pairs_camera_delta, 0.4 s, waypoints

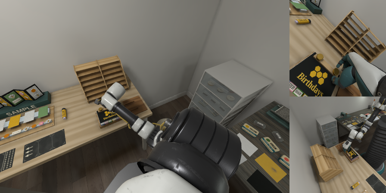R -214 48 804, 1 67 75, -61 -59 53, 19, tips 15 23 124, 15 71 125, 7 44 73, -10 40 64, -22 39 59. Base. Head -55 48. Camera 710, 0 -67 -74

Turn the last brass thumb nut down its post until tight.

position x=+0 y=-1 z=+1 rotation rx=-0.5 ry=-33.2 rz=-37.1 grip=+1 thumb thumb_x=+0 thumb_y=+0 thumb_z=+0 index index_x=+0 index_y=+0 index_z=+0 middle middle_x=+0 middle_y=+0 middle_z=+1 ring ring_x=+0 ring_y=+0 ring_z=+2 little little_x=+1 little_y=+0 little_z=-1 | base forward=+0 left=+0 turn_left=+0.0
